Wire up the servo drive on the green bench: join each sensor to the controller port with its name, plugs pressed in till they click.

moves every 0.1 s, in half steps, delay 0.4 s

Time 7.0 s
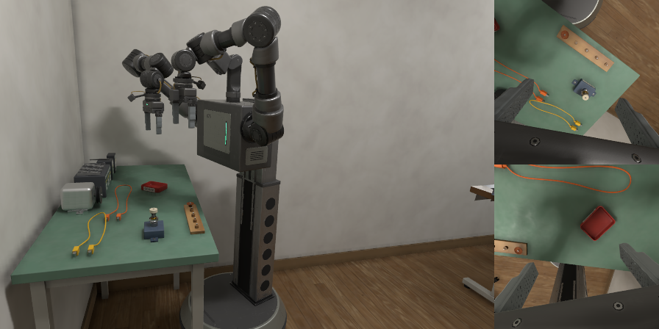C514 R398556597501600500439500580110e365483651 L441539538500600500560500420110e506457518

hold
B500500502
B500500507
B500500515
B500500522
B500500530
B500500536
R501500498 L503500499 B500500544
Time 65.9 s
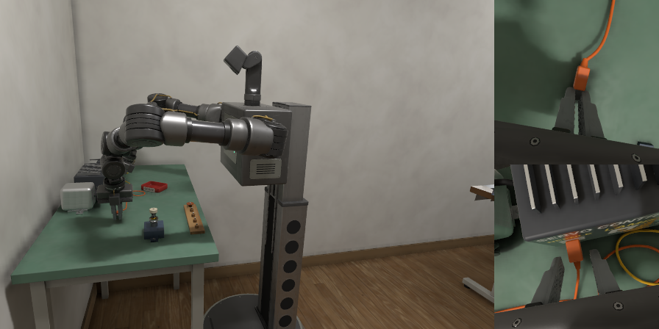C514 R355616591459590487472501596036e389530656 L385621522493597525596500527007e430529465

R505464530483476473500 L475482611514524530500
R507466529483476473500 L475484611514524530500
R507468529482478474500 L476484612515524531500
R509472530484478475500 L477486610516524529500
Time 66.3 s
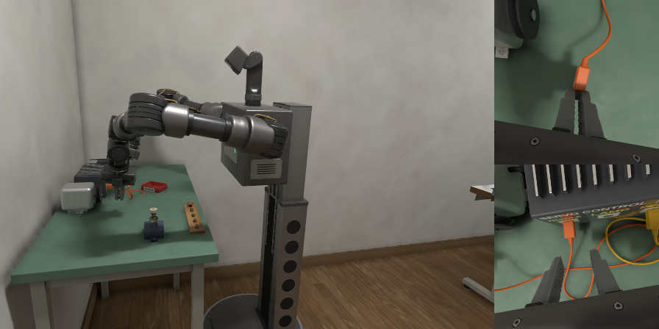C514 R361605598474593475461514591036e396525671 L382609538483593533598512515007e429523469

R511476526485476474500 L478488609516524529500
R512480524485476474500 L476488608516524529500e486524552
R513484523485478474500 L478492609514524530500
R516490522483478473500 L479492607514522530500
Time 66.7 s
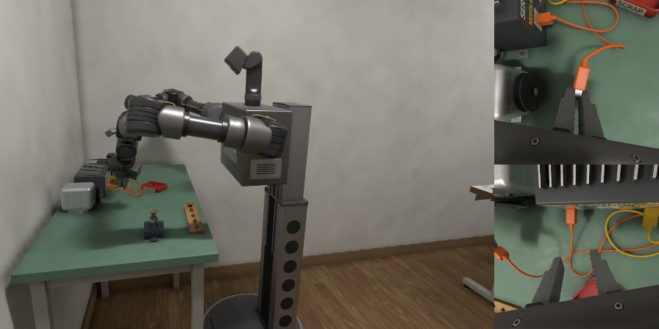C514 R363598604497592461451533581036e401525680 L376605562471584545595532500007e426527479

R516496520485478474500 L481494599514520525500
R516498517485478476500 L483494582511518522500
R513498514488482480500e481486460 L488496561508514518500
R508498506491490486500e488484471 L494496533506508510500
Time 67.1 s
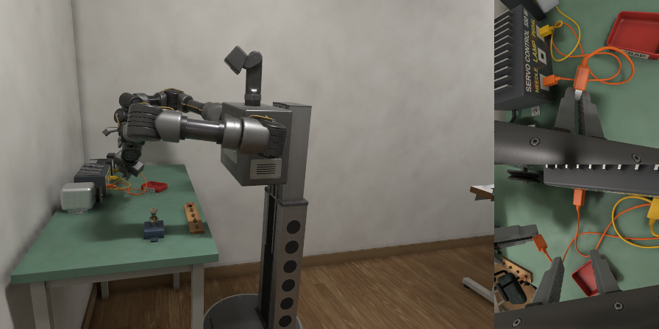C514 R365593609521585452446551567036e401525680 L371603585464572559585551489007e422532490

R504498502e494494486 L499498511
R503500499500498500500e499498497 L502498501502500501500
hold
hold
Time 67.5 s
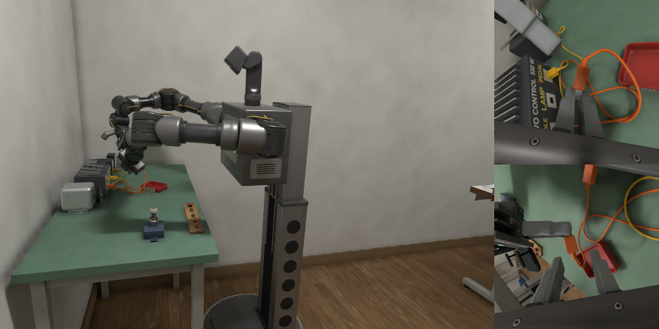C514 R368593613543574448448567552036e397524673 L368602602462561569574565483007e421538501

R514518487
R528538474
R528542472
R521532477 L500500500
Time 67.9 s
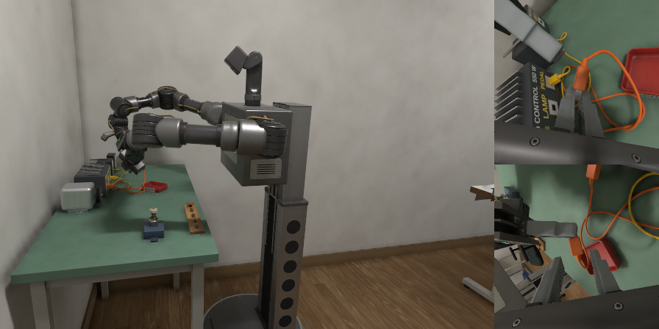C514 R368592614545572448448569550036e397523671 L368602604462560571572567483007e421539502

R512518486
hold
hold
R500498500498500499464
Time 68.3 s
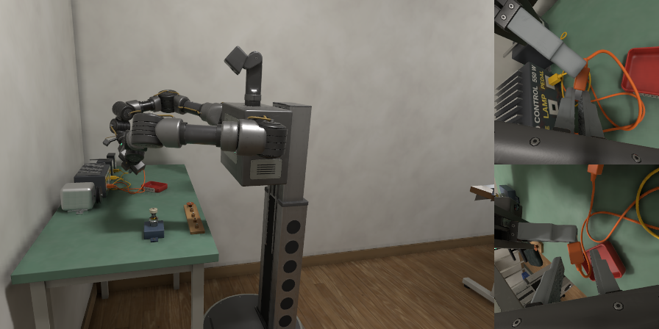C514 R372598610545572448448569550036e397528674 L368602604462560571572567483007e421539502

hold
R500500500500500500500
hold
hold
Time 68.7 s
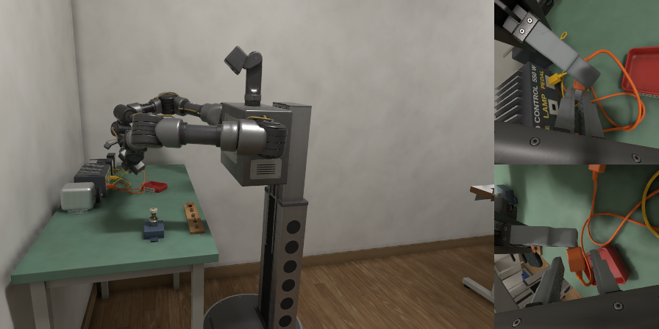C514 R374601608545572448448569550036e397530674 L368602604462560571572567483007e421539502

hold
L500500500500500500521
hold
hold
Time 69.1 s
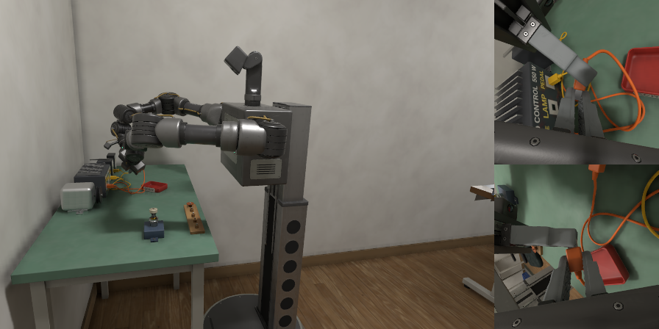C514 R374601608545572447448569550017e397530674 L368602604462560571572567483007e421539501

hold
L502498496
L505488478
R500500504 L510472456
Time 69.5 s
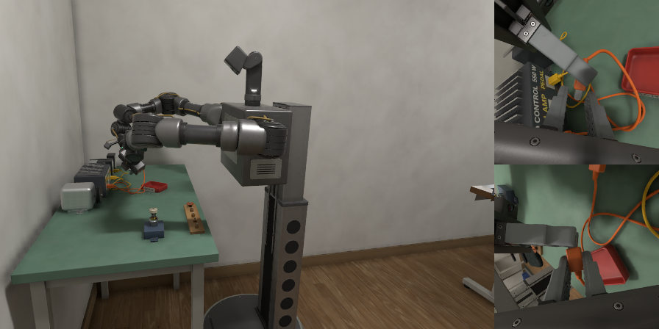C514 R374601608545572447448569550017e397530674 L368602604462560571572567483028e421539501

R497504528505506507500 L513450437
R490508556509512514500 L514432431500500500540
R482510585512518520500 L512416436500502500540
R474514604515520524500 L509410448500502500540
